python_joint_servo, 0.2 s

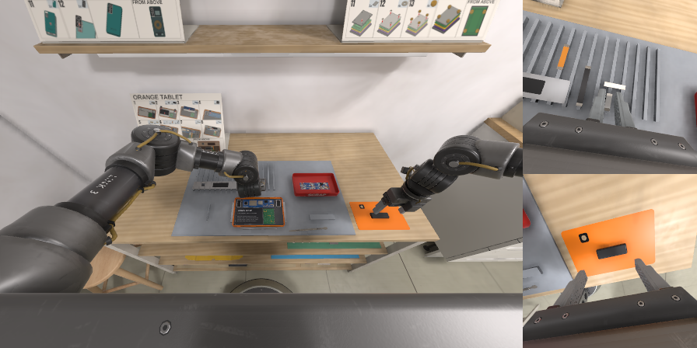R joints 98 66 -124 109 -64 -5 -50, 415 -472 80, 0 0 -100, 1 -100 0, 86. L joints 76 4 -112 90 -63 -51 -8, 571 38 29, 61 0 -79, -1 -100 -1, 17. Torso joints 780. Base. Head 0 52. Camera 125 0 668, 61 0 -79, 0 -100 0
right.servo_j([1.705, 1.151, -2.163, 1.899, -1.111, -0.095, -0.869])
right.gripper.move(0.086)
left.servo_j([1.333, 0.074, -1.951, 1.571, -1.091, -0.893, -0.138])
left.gripper.move(0.017)
torso.move(0.780)
base.move(0.000, 0.000, 0.000)
head.move(0.000, 0.908)

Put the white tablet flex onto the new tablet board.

left.servo_j([1.329, 0.072, -1.954, 1.568, -1.088, -0.900, -0.138])
